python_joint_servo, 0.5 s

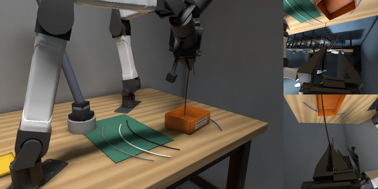R joints 43 15 77 38 57 -26, 365 84 232, 11 83 -55, -99 11 -2, 2. L joints 5 -13 90 73 51 -52, 333 196 266, 34 -66 -67, 91 40 7, 49. Camera 434 -605 324, -31 91 -26, 95 32 1
right.servo_j([0.746, 0.267, 1.343, 0.665, 1.002, -0.452])
right.gripper.move(0.002)
left.servo_j([0.082, -0.218, 1.564, 1.266, 0.886, -0.915])
left.gripper.move(0.049)

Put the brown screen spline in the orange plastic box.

right.servo_j([0.941, 0.427, 1.190, 0.535, 1.326, -0.186])
left.servo_j([-0.111, -0.321, 1.631, 1.377, 0.939, -0.962])
